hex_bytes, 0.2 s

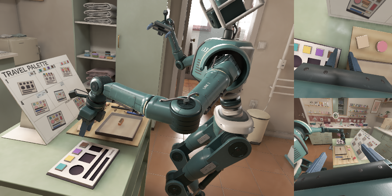R 66 47 1199, -36 24 -90, -91 -29 29, 110. L -206 408 643, -33 94 9, 26 0 96, 34. Base. Camera 460, 3 37 93, 100 -8 0

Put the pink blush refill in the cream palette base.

8008008008008008000008BC9DE82881A8037ABB10800800800
